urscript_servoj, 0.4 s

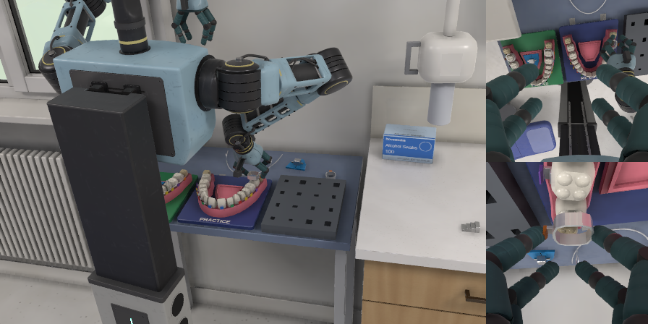R joints 83 32 -131 123 -155 70 -151, 392 -115 92, 52 -1 -86, 2 100 0, 38, tips 18 -26 131, 19 28 131, -19 16 128, -19 -16 128. L joints 116 25 -86 91 -66 104 -20, 432 61 480, 0 0 -100, 0 -100 0, 50, tips 19 33 131, 19 -33 131, -19 -33 131, -19 33 131. Torso joints 853. Base. Camera -851 -679 913, 78 38 -50, 40 -91 -8
servoj([1.4514, 0.5528, -2.2802, 2.1532, -2.7122, 1.2284, -2.6407]) # right
rq_move(169) # right
set_thumb([0.018, -0.026, 0.131]) # right
set_index([0.019, 0.028, 0.131]) # right
set_middle([-0.019, 0.016, 0.128]) # right
set_ring([-0.019, -0.016, 0.128]) # right
servoj([2.0196, 0.4378, -1.4942, 1.5881, -1.1494, 1.8193, -0.3505]) # left
rq_move(142) # left
set_thumb([0.019, 0.033, 0.131]) # left
set_index([0.019, -0.033, 0.131]) # left
set_middle([-0.019, -0.033, 0.131]) # left
set_ring([-0.019, 0.033, 0.131]) # left
set_torso([0.853])
set_base([0.000, 0.000, 0.0000])

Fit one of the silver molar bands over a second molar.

servoj([1.4427, 0.5519, -2.2802, 2.1376, -2.7002, 1.2173, -2.6412]) # right
rq_move(204) # right
set_thumb([0.018, -0.017, 0.129]) # right
set_index([0.019, 0.015, 0.128]) # right
rq_move(140) # left
set_base([0.000, 0.000, 0.0002])
